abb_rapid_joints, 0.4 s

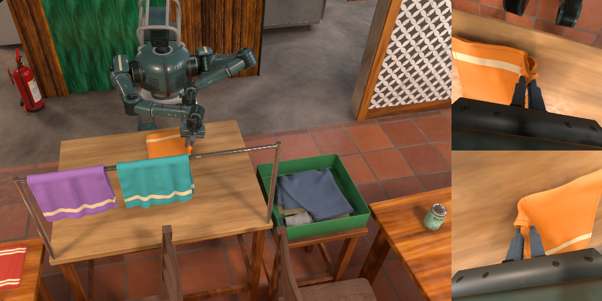R joints 94 -6 -91 62 96 -104 -110, 458 55 859, -12 -20 -97, -1 -98 21, 13. L joints 126 30 -119 132 99 -54 95, 326 58 858, 13 -19 -97, 2 98 -19, 7. Torso joints 257. Base. Camera 1939 -112 2242, -70 17 -69, 22 98 1
T_ROB_R: MoveAbsJ [94.1,-6.2,-90.5,62.4,96.3,-104.4,-109.6], vmax, fine, tool0;
T_ROB_R: g_MoveTo 12.6;
T_ROB_L: MoveAbsJ [126.0,30.0,-118.6,132.5,99.0,-53.5,95.0], vmax, fine, tool0;
T_ROB_L: g_MoveTo 6.9;
Set_torso [256.8];
Set_base [0.0,0.0,0.0];

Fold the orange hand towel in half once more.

T_ROB_R: MoveAbsJ [95.1,5.6,-86.4,74.5,98.2,-102.9,-109.0], vmax, fine, tool0;
T_ROB_R: g_MoveTo 6.8;
T_ROB_L: MoveAbsJ [127.6,18.3,-112.2,123.8,108.1,-60.8,95.2], vmax, fine, tool0;
T_ROB_L: g_MoveTo 5.2;
Set_torso [255.1];
Set_base [-0.1,0.0,0.0];
